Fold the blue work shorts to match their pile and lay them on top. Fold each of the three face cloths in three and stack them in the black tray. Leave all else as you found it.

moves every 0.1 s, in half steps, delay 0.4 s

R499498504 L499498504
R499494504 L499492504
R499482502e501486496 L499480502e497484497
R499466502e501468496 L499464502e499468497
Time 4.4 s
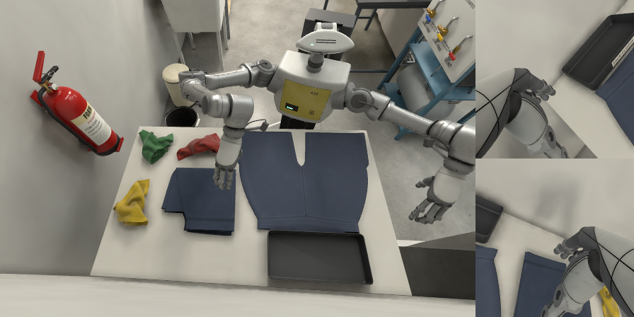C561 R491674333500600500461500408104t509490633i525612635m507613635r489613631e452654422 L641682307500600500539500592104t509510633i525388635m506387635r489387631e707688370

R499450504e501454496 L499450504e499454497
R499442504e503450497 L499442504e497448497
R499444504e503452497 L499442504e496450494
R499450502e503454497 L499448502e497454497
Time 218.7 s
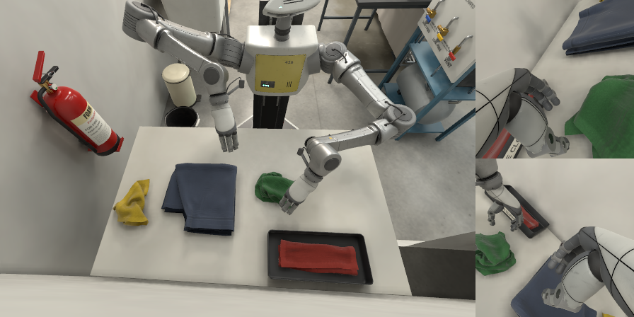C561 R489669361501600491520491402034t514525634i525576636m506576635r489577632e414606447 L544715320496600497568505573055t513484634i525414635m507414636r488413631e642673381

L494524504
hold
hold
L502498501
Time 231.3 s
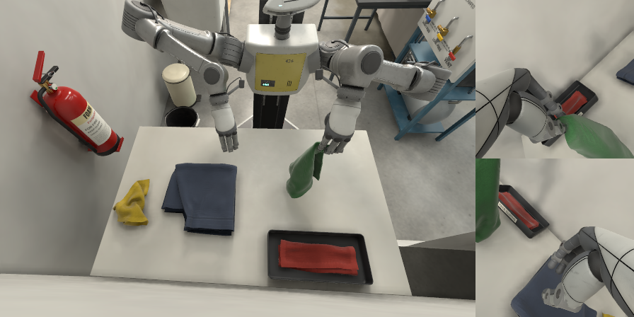C561 R489669361501600491520491402034t514525634i525576636m506576635r489577632e414605446 L560641336498600494527507596001t516463635i525445636m507445637r488449631e646631389

Lt504467486
Lt504467486
Lt504467486
Lt504467486
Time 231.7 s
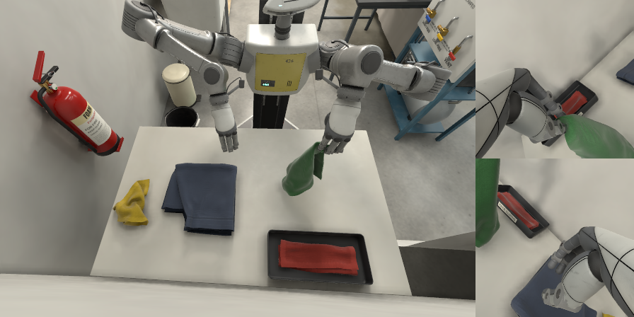C561 R489669361501600491520491402034t514525634i525576636m506576635r489577632e414605446 L560641336498600494527507596001t516463635i525445636m507445637r488449631e646631389

Lt504467486
Lt504467486
Lt504467486
Lt504467486
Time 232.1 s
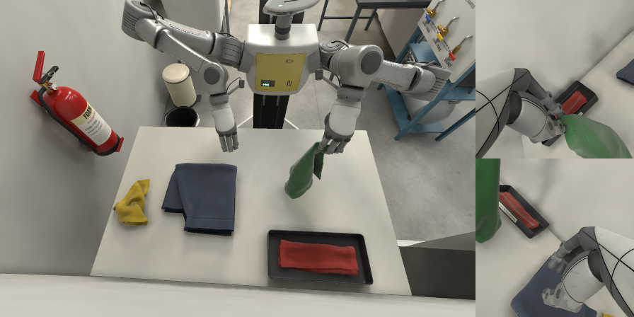C561 R489669361501600491520491402034t514525634i525576636m506576635r489577632e414605446 L560641336498600494527507596001t516463635i525445636m507445637r488449631e646631389

Lt504467486
Lt504467486
Lt504467486
Lt504467486
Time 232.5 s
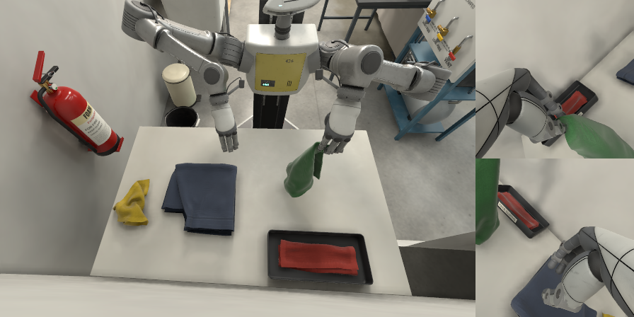C561 R489669361501600491520491402034t514525634i525576636m506576635r489577632e414605446 L560641336498600494527507596001t516463635i525445636m507445637r488449631e646631389

Lt504467486
Lt504467486
Lt504467486
Lt504467486
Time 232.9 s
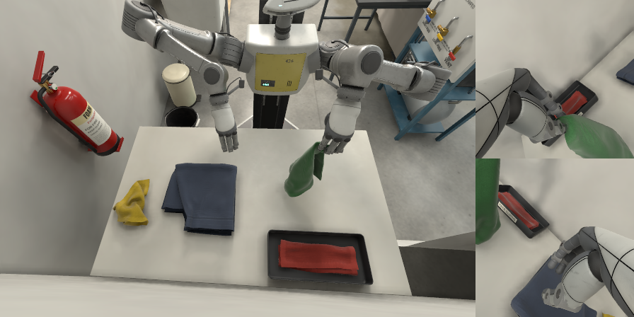C561 R489669361501600491520491402034t514525634i525576636m506576635r489577632e414605446 L560641336498600494527507596001t516463635i525445636m507445637r488449631e646631389

Lt504467486
Lt504467486
Lt504467486
Lt504467486
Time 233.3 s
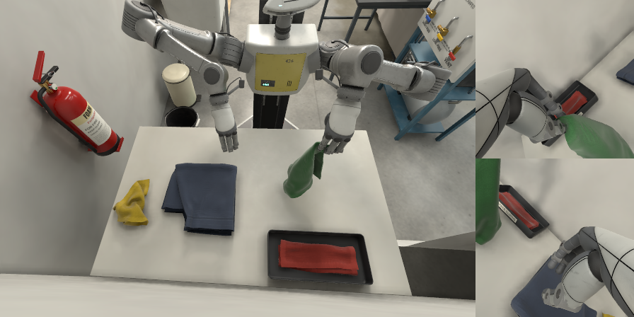C561 R489669361501600491520491402034t514525634i525576636m506576635r489577632e414605446 L560641336498600494527507596001t516463635i525445636m507445637r488449631e646631389

Lt504467486
Lt504467486
Lt504467486
Lt504467486
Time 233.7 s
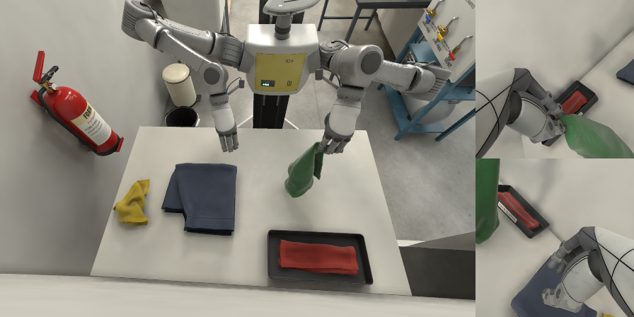C561 R489669361501600491520491402034t514525634i525576636m506576635r489577632e414605446 L560641336498600494527507596001t516463635i525445636m507445637r488449631e646631389

Lt504467486
Lt504467486
Lt504467486
Lt504467486
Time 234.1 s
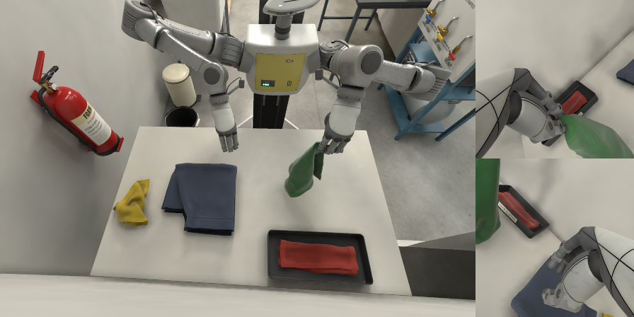C561 R489669361501600491520491402034t514525634i525576636m506576635r489577632e414605446 L560641336498600494527507596001t516463635i525445636m507445637r488449631e646631389

Lt504467486
Lt504467486
Lt504467486
Lt504467486
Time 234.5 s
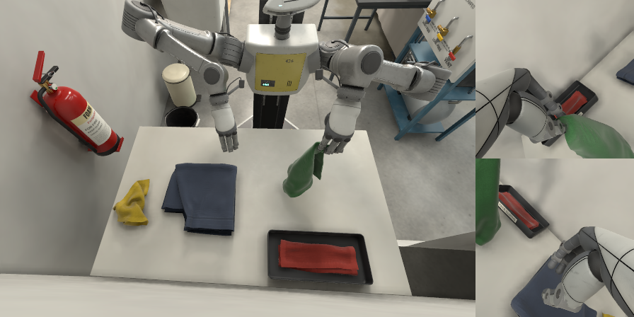C561 R489669361501600491520491402034t514525634i525576636m506576635r489577632e414605446 L560641336498600494527507596001t516463635i525445636m507445637r488449631e646631389

Lt504467486
Lt504467486
Lt504467486
R501498503501502498500t500498500i500502500m500502500r500502500 Lt504467486
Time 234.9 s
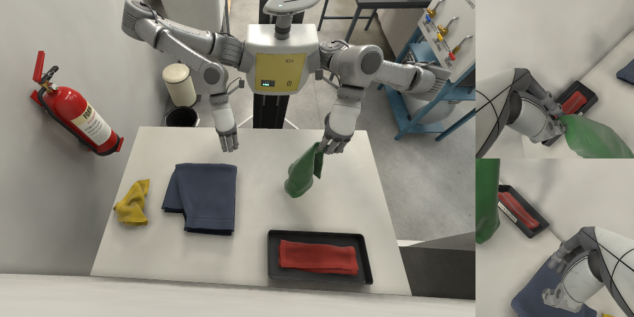C561 R489669361501600491520491402034t514525634i525576636m506576635r489577632e414605446 L560641336498600494527507596001t516463635i525445636m507445637r488449631e646631389

R504496501499502496500t499495500i500505500m500506500r500505500 L503496503500506500500t504467486
R506494500501502492500t499493500i500507500m500508500r500507500 L503492503500514500500t504467486
R509492499500504487500 L504490501500522500500t504467486
R511492497500506485500 L506488502502526501500t504467486
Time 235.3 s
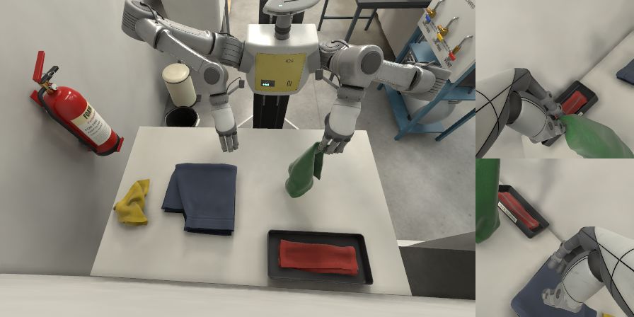C561 R489669361502600491520491402034t514525634i525576636m506576635r489577632e414605446 L560641336498600494527507596001t516463635i525445636m507445637r488449631e646631389

R514492496499506483500 L506486502502530501500t504467486
R516490497499506483500 L508484502502532501500t504467486
R516490497499508483500 L506486502500534500500t504467486
R516490497500508481500 L508486502501532498500t504467486
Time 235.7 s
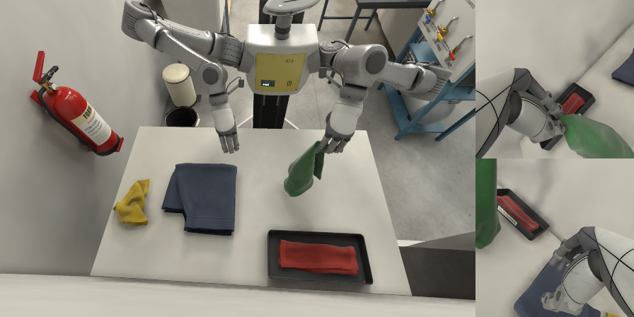C561 R491668361508599491517490402048t513519634i525583636m506584635r489584632e413606446 L561640336498600494537507593001t516463635i525445636m507445637r488449631e648632390

R516490497500506481500 L508486502503532499500t504467486e500500500
R514492496500506481500 L506486502503532499500t504467486
R516492497499506483500 L505486504502532501500t504467486
R516492497501508484500 L505486504503530499500t504467486
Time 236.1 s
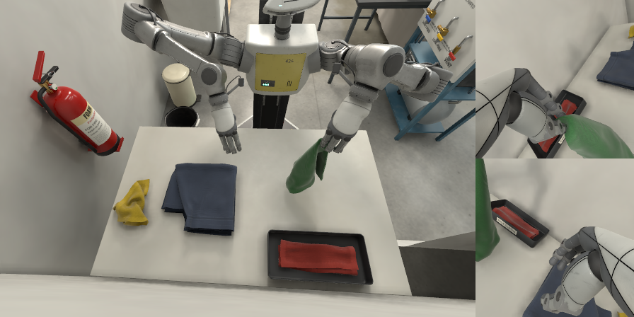C561 R494666359519598491511488401049t513518634i525583636m506584635r489584632e412608446 L562637337497600496558506582001t516463635i525445636m507446637r488449631e649633390

R516492497501506484500 L508486502501530498500t504467486
R516492495499506483500 L507486504501530498500t504467486
R516494497499506483500 L507488504501530498500t504467486
R518496497499506483500 L505486504501528498500t504467486
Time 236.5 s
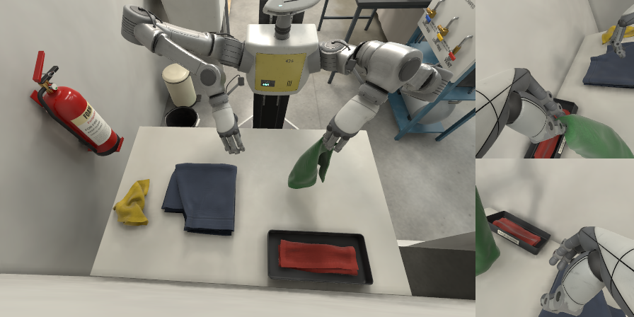C561 R498665358531594490505487401049t513518634i525583636m506584635r489584632e412609445 L563635337497600498574504567001t516462635i525445636m507446637r488449631e649633390

R518496495499506483500 L505486504501528498500t504467486
R518496495499506483500 L505486504501528498500t504467486
R518496495500504481500e501508490 L507488504501528498500t504467486
R518498497499504483500 L507488504501528496500t504467486
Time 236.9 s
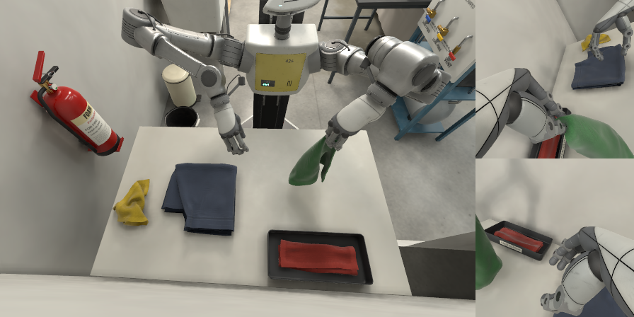C561 R501663357540591488499488401049t513518634i525583636m506584635r489584632e411611444 L564633337498600499585503552001t516462635i525446636m507446637r488449631e647634389

R518496495499504483500 L507488504501530496500t504467486
R518498495499504483500 L505486504501530496500t504467486
R518500495501506484500 L507488504499528497500t504467486
R518498495501506484500 L507488504499528497500t504467486
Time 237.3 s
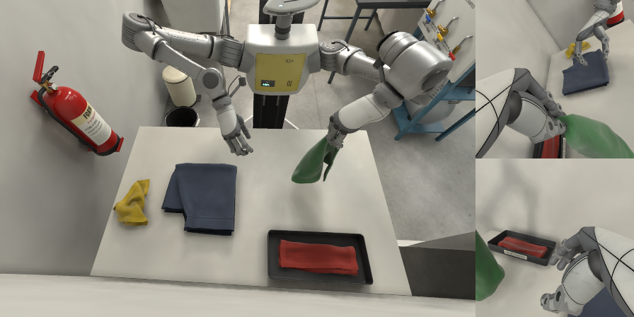C561 R506663355552584486494488401049t513518634i525583636m506584635r489584632e411613442 L565630337499600500595501532001t516462635i525446636m507446637r488449631e643633387

R520498496499504483500 L508488507499530496500t504467486
R520498496499504483500 L506488506499530496500t504467486
R518500495499506485500 L504490506499530496500t504467486e472482495
R519498493499506485500 L507488504499530496500t504467486e475472500
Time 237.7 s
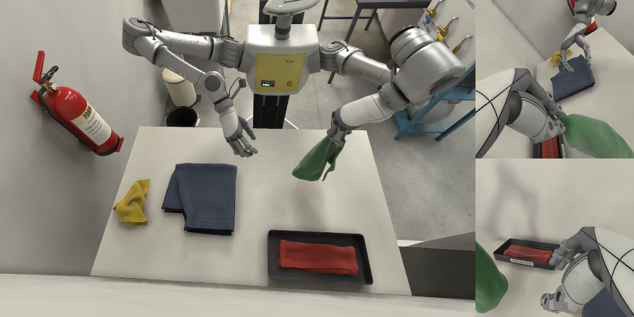C561 R510662354561578484489489401049t513518634i525583636m506584635r489584632e410616439 L567628338501600499599499511001t516462635i525446636m507446637r488449631e638632385

R521498494499504483500 L508488507500530494500t504467486e475466505
R521498494501504484500 L508488507499530496500t504467486e475466505
R520500496501506484500 L506488506499530496500t504467486e473468506
R522500497499506483500 L508488507497530495500t504467486e471468505
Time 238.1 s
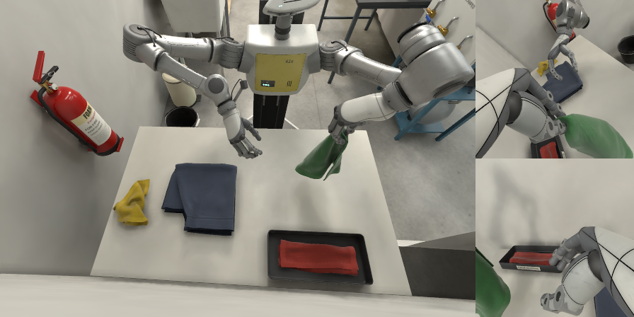C561 R514662352568571482484490402049t513518634i525583636m506584635r489584632e410620435 L568626338504600498599496490000t516462635i525446636m507446637r488449631e634628384

R523500495499506483500 L508488509497532495500t504467486e471468505
R523498495500506485500 L508490509497532495500t504467486e471470505
R523498495500506485500 L508490507497530495500t504467486e468466507
R523500495500506485500 L508490507498530493500t504467486e466450521
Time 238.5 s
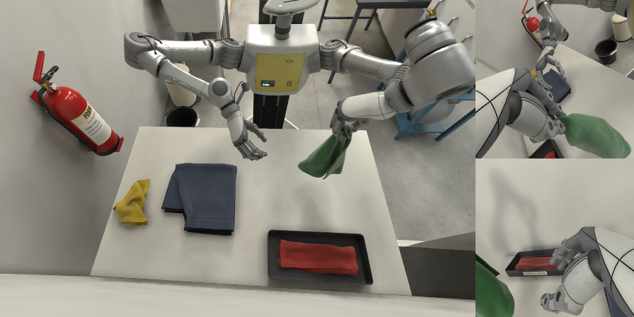C561 R518662351575562479479493402049t513518634i525583636m506584635r489584632e410625431 L569624339506600497595493469000t516462635i525446636m507446637r488449631e629621386

R523500493499506485500 L506490508498532493500t504467486e462432532
R521500494499506485500 L506490508496532494500t504467486e456424538
R521500494500506485500e508540469 L508490509496530494500t504467486e444422543
R518500495502506488500e505542470 L508490509497526495500t504467486e433426546
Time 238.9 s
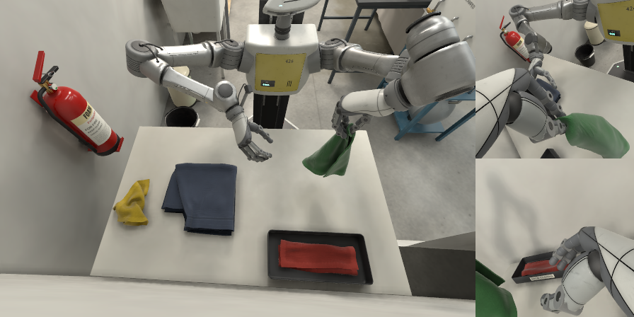C561 R523662349581554476474496403049t513518634i525583636m506584635r489584632e411630426 L571622339509599493585489449000t516462635i525446636m507446637r488449631e625614389

R516500497501504490500e506538475 L508494507497520495500t504467486e433442537
R513500498501502492500e504528480 L506496506497514497500t504467486e445462527
R508500501499502496500 L507498504t504467486e467486511
Lt504467486
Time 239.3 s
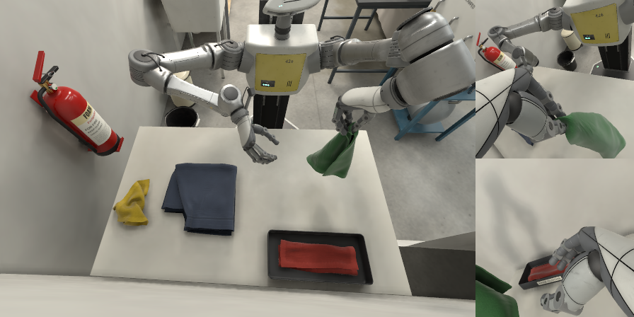C561 R527662347585546473470499405049t513518634i525583636m506584635r489584632e412636420 L572621340511599489572485432000t516462635i525446636m507446637r488449631e616598398

Lt504467486
Lt504467486
Lt504467486
Lt504467486
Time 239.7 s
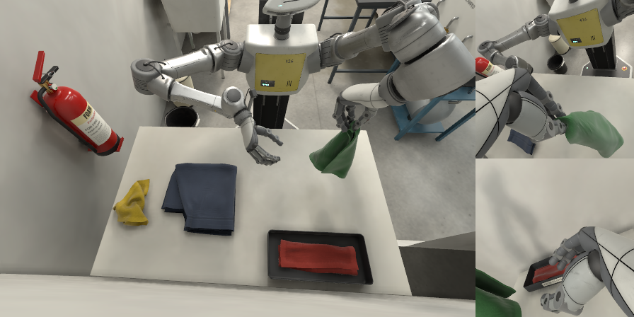C561 R529662346586542471468500405049t513518634i525583636m506584635r489584632e413640418 L573620341511599487566483427000t516462635i525446636m507446637r488449631e609592402

Lt504467486
Lt504467486
Lt504467486
Lt504467486
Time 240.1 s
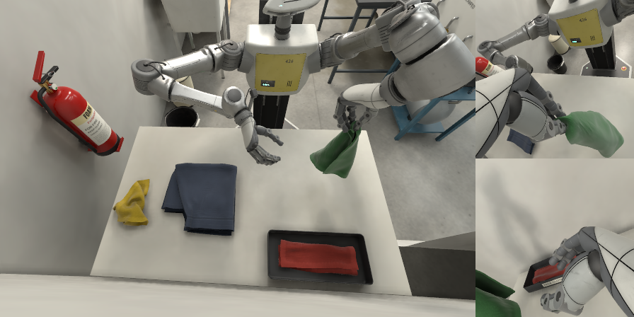C561 R529662346586542471468500405049t513518634i525583636m506584635r489584632e413640418 L573620341511599487566483427000t516462635i525446636m507446637r488449631e609592402

L501500503498502499500t504467486
Lt504467486
Lt504467486
L503498505t504467486
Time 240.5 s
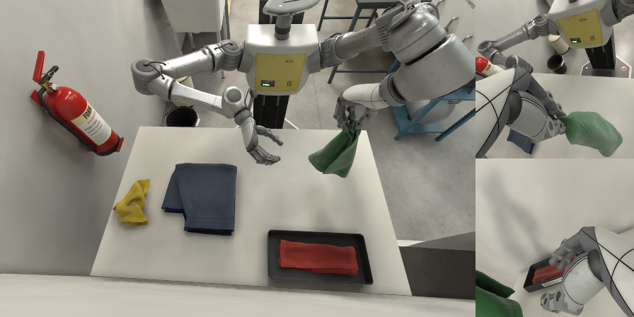C561 R529662346586542471468500405049t513518634i525583636m506584635r489584632e413640418 L573620341511599487566483427000t516462635i525446636m507446637r488449631e609592402

Lt504467486
Lt504467486
Lt504467486
R504496499500498500500t500503500i500496500m500497500r500497500 L501498503t504467486
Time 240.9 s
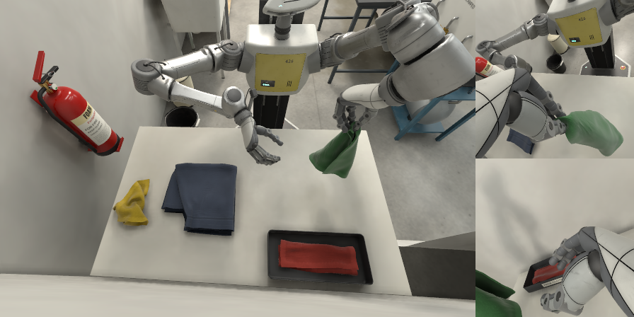C561 R529662346586542471468500405049t513518634i525583636m506584635r489584632e413640418 L573620341511598486565482426000t516462635i525446636m507446637r488449631e609592402

R511494491500494500500t501505501i500494500m500495500r500495500 Lt504467486
R519492481498488499500i500494500m500495500r500494500e508522482 Lt504467486
R528492471499482497500t500501500i500498500m500499500e513532473 Lt504467486
R536494467499480497500t501510498i500494499m500496499e519536466 Lt504467486
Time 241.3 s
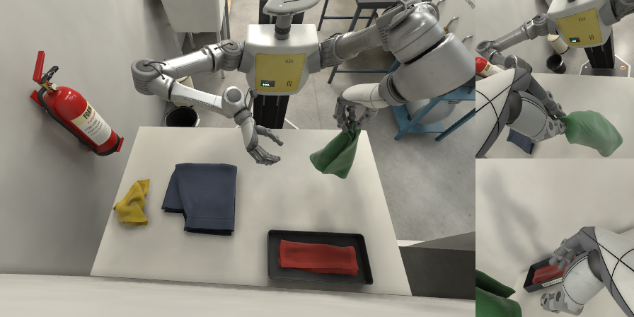C561 R529662346586542471468500405049t513518634i525583636m506584635r489584632e413640418 L573620341511598486565482426000t516462635i525446636m507446637r488449631e610592402

R541492465499478497500t500502500i500499500m500498500e527528462 Lt504467486
R544494466499480496500m500498500e531520462 Lt504467486
R548494467499482496500 Lt504467486
R549498472501484498500t500499500i500501500 Lt504467486
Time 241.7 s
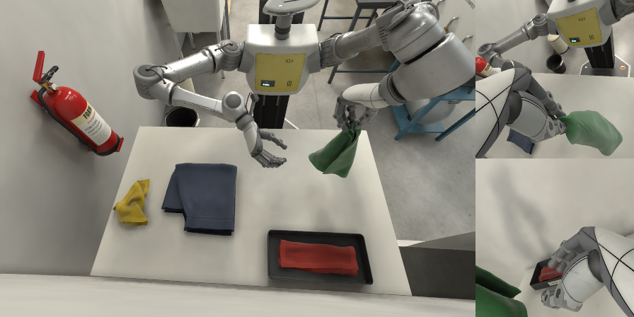C561 R535660341589541481479500402036t514525634i525576636m506579635r489577632e415644413 L573620341512598486565482426000t516462635i525446636m507446637r488449631e610592402

R550500474499484497500 Lt504467486
R550502476499486497500 Lt504467486
R552506477501488498500 Lt504467486
R551508479500490500500 Lt504467486
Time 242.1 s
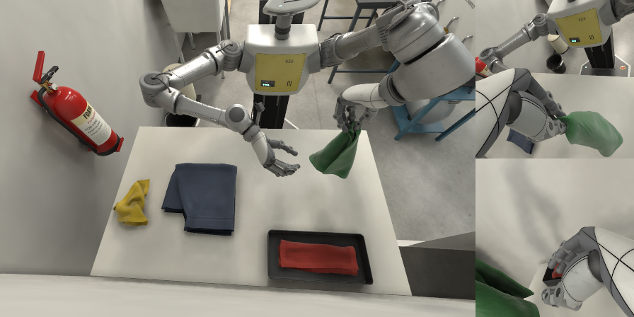C561 R544660334592539494493500400035t514525635i525576636m506577635r489577632e422646406 L573620341512598486565482426000t516462635i525446636m507446637r488449631e610592402

R550512482498492499500 Lt504467486
R544510487499494497500 Lt504467486
R536510493 Lt504467486
R525506495500498500500 Lt504467486
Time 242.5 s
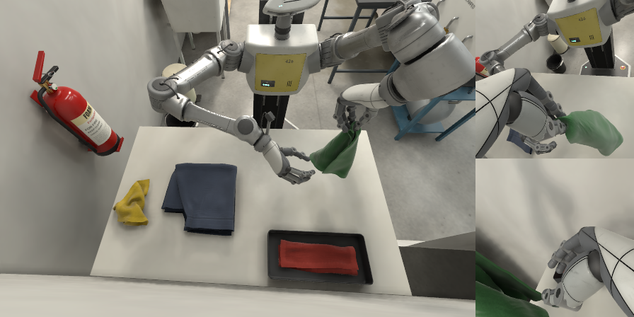C561 R554661330592538503503500400035t514525634i525576636m506577635r489577632e431646399 L573620341512598486565482426000t516462635i525446636m507446637r488449631e610592402

R513502500 Lt504467486
Lt504467486
Lt504467486
Lt504467486
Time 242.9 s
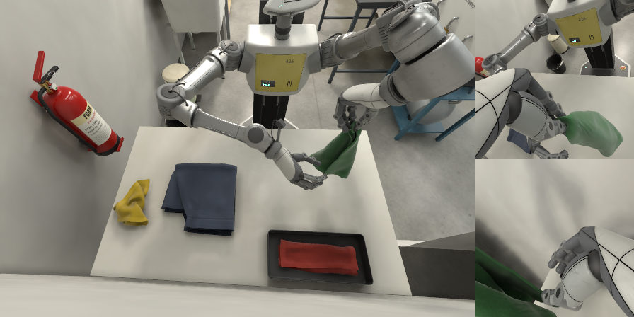C561 R562663327593538506506500400035t514525634i525576636m506577635r489577632e437649394 L573620341511598486565482426000t516462635i525446636m507446637r488449631e610592402

Lt504467486
Lt504467486
Lt504467486
Lt504467486
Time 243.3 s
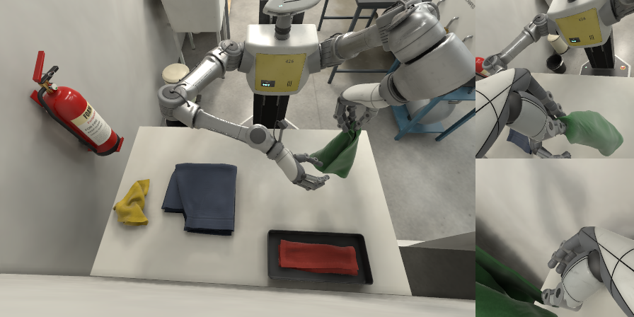C561 R563663327592538506506500400035t514525634i525576636m506577635r489577632e438649394 L573620341511598486565482426000t516462635i525446636m507446637r488449631e610592402

Lt504467486
Lt504467486
Lt504467486
Lt504467486
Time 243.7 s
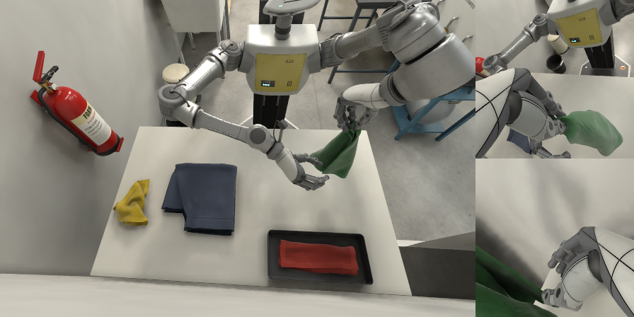C561 R562663327592538506506500400035t514525634i525576636m506577635r489577632e438649394 L573620341511598486565482426000t516462635i525446636m507446637r488449631e610592402

Lt504467486
Lt504467486
Lt504467486
R503500503 Lt504467486
R508502502 Lt504467486
R514504502 Lt504467486
R518504504 Lt504467486
R522506505e518508489 Lt504467486
R524508504e521508488 Lt504467486
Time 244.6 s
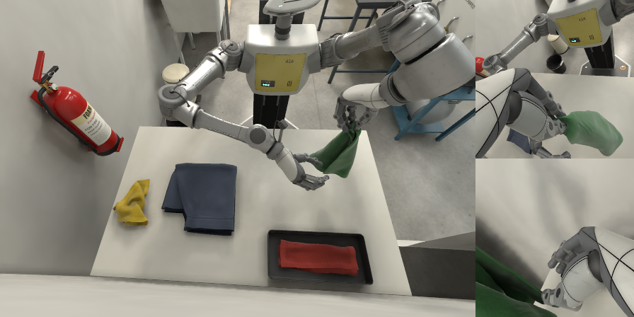C561 R563663327592538506506500400035t514525634i525576636m506577635r489577632e438649394 L573620341511598486565482426000t516462635i525446636m507446637r488449631e610592402

R524508504 Lt504467486
R522506505 Lt504467486
R517506505 Lt504467486
R511504504 Lt504467486
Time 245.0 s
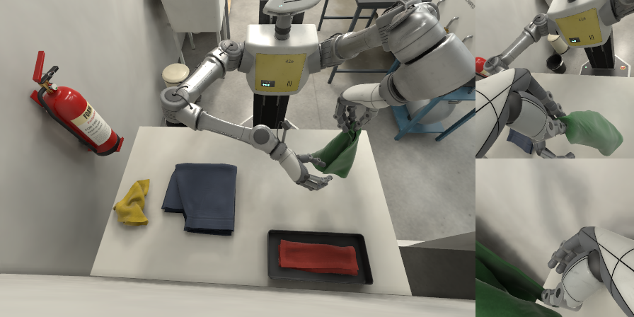C561 R566665327592538506506500400035t514525634i525576636m506577635r489577632e441651392 L573620341511598486565482426000t516462635i525446636m507446637r488449631e609592402

R508502502 Lt504467486
Lt504467486
Lt504467486
Lt504467486
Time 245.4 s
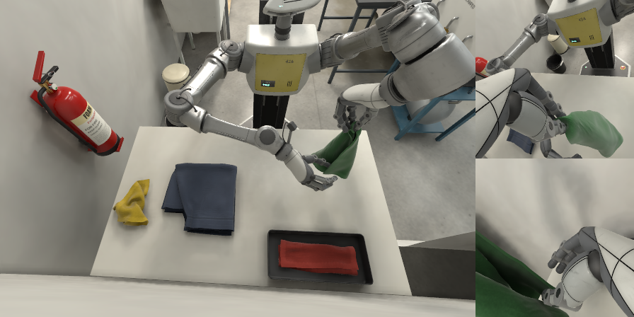C561 R571667328592538506506500400035t514525634i525576636m506577635r489577632e444653390 L573620341511598486565482426000t516462635i525446636m507446637r488449631e610592402

Rt500502500i500498500m500499500r500498500 Lt504467486
Rt501505500i500495500m500496500r500495500 Lt504467486
R500498506t501505500i500494500m500495500r500494500 Lt504467486
Rt501505500i500494500m500495500r500494500 Lt504467486
R500498506t501504500i500494500m500495500r500494500 Lt504467486
R500498506t501504500i500494500m500495500r500494500 Lt504467486
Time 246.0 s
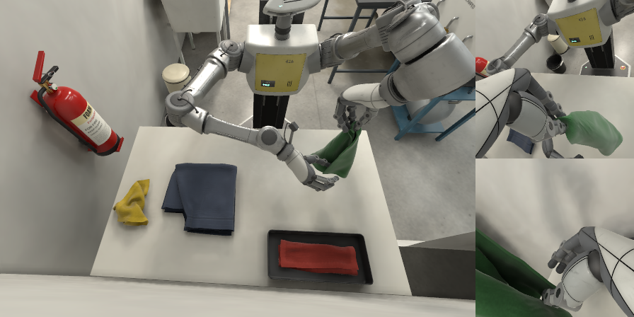C561 R571667328592538506506500400033t515526634i525575636m506576635r489576632e444654390 L573620341511598486565482426000t516462635i525446636m507446637r488449631e610592402

R499498508t501504500i500494500m500495500r500494500 Lt504467486
R499498508t501504500i500494500m500495500r500494500 Lt504467486
R500498506t501504500i500494500m500495500r500494500 Lt504467486
R500498506t501504500i500494500m500495500r500494500 Lt504467486
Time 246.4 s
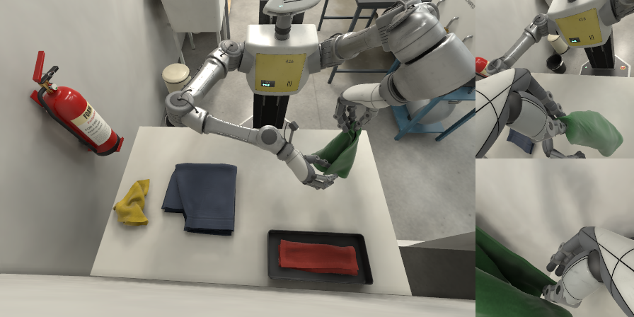C561 R571667328592538506506500400020t516532634i525567636m506569635r489568632e444654390 L573620341511598486565482426000t516462635i525446636m507446637r488449631e610592402

R500498506t501504500i500494499m500495500r500494499 Lt504467486
R500498506t501504500i500493499m500495500r500494499 Lt504467486
R500498506t501505500i500494499m500495500r500494500 Lt504467486
R500498506t501506500m500494500 Lt504467486
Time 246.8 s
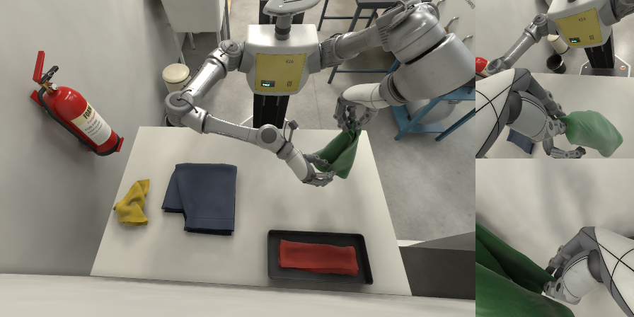C561 R571667329592538506506500400008t516537634i525560636m506563635r489560632e443654390 L573620341511598486565482426000t516462635i525446636m507446637r488449631e610592402

R500498506t501504499m500494499 Lt504467486
R499498508t501507498i498495498m500498498 Lt504467486
Rt502519494i497489496m500495497 Lt504467486
R500498506t504529489i495484493m499492496 Lt504467486
